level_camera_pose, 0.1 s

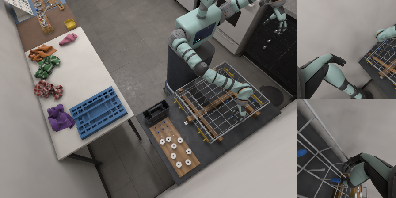R 478 1101 386, -34 94 -10, 28 0 -96, 18, tips 8 25 103, 20 56 105, 5 56 105. L 644 735 789, 0 100 0, -52 0 85, 81, tips 13 10 103, 18 -89 104, 3 -90 105. Base. Camera 2101, -9 89 44, 100 10 0
R620775347466594490528500404018t500500500i500500500m500500500 L661684447500600500448500585081t500500500i500500500m500500500 B500500500

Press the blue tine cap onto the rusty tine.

R619778346467594490528500404021t511497502
